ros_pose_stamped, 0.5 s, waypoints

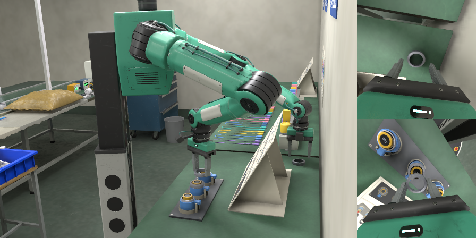R 232 -152 105, -2 1 -100, -62 78 2, 55. L 679 132 45, -1 0 -100, 94 -34 -1, 71. Base. Camera 195 -1530 684, -3 96 -26, 100 2 -5
right_pose: {position: {x: 0.2322, y: -0.1523, z: 0.1054}, orientation: {x: 0.329, y: -0.944, z: -0.006, w: 0.007}}
right_gripper: {position: 0.0546}
left_pose: {position: {x: 0.6795, y: 0.1320, z: 0.0454}, orientation: {x: -0.819, y: -0.573, z: 0.005, w: 0.002}}
left_gripper: {position: 0.0712}
base: {forward: 0.0000, left: 0.0000, turn_left: 0.000}

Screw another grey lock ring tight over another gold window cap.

right_pose: {position: {x: 0.1889, y: -0.2653, z: 0.1013}, orientation: {x: 0.589, y: -0.808, z: -0.007, w: 0.000}}
right_gripper: {position: 0.0448}
left_pose: {position: {x: 0.6794, y: 0.1320, z: 0.0452}, orientation: {x: -0.822, y: -0.570, z: 0.003, w: 0.000}}
base: {forward: 0.0003, left: 0.0000, turn_left: 0.000}
